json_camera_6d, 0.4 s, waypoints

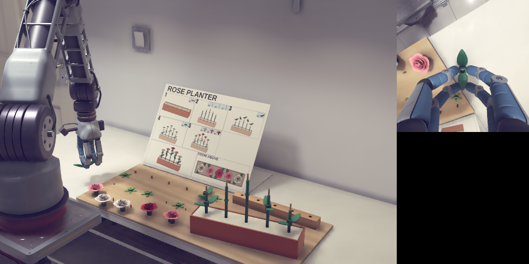R -352 97 1727, 1 93 37, -49 -32 81, 13, tips 19 -14 146, 18 14 146, -18 12 145, -18 -12 145. Base. Camera 802, 0 -93 -37
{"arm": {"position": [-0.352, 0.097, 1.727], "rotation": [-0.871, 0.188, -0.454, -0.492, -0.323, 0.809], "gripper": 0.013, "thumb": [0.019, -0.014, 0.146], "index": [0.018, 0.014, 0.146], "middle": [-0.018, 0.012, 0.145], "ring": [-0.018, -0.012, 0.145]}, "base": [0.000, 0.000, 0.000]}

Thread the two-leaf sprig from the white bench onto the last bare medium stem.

{"arm": {"position": [-0.271, 0.093, 1.665], "rotation": [-0.749, 0.247, -0.615, -0.662, -0.271, 0.699], "gripper": 0.000, "thumb": [0.019, -0.012, 0.145], "index": [0.018, 0.011, 0.145], "middle": [-0.018, 0.012, 0.145], "ring": [-0.018, -0.012, 0.145]}, "base": [0.000, 0.000, 0.000]}
